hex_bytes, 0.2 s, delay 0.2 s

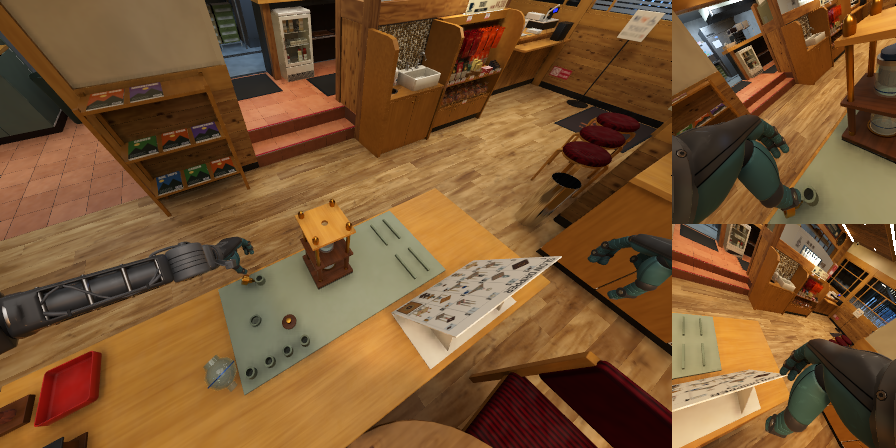R 529 403 192, 0 100 0, 32 0 95, 62, tips 15 8 125, 23 85 126, 6 85 126, -10 41 66. L -287 636 353, 18 98 1, 5 1 -100, 54, tips 15 -12 124, 24 -81 126, 6 -82 125, -10 -40 66. Head 13 52. Camera 814, 0 78 62, 100 0 0

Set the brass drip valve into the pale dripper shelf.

8008008008008008005AE8008008008008008008008008008008008006A37EB95F7FF88A7C96EB800800800800800800800800800800800800800800
